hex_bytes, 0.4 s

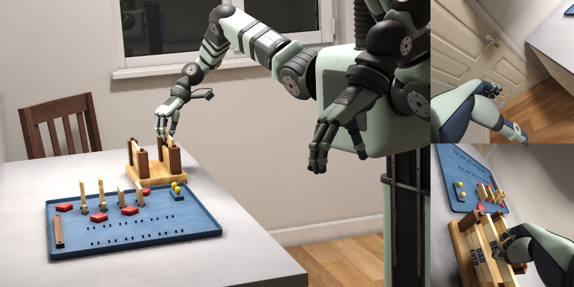R -167 432 2056, -9 100 0, -76 -7 -64, 7, tips 11 32 105, 21 57 107, 3 47 105, -8 34 56. L 177 288 1104, 0 100 0, 86 0 50, 81, tips 13 10 103, 18 -89 104, 3 -89 105, -11 -90 102. Base. Camera 554, -1 22 98, 100 7 0

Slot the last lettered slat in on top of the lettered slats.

8027FC82F800800800FFF800800800800800800800800800800800800800800800800800800000800800800800800800800800800800800800800800800
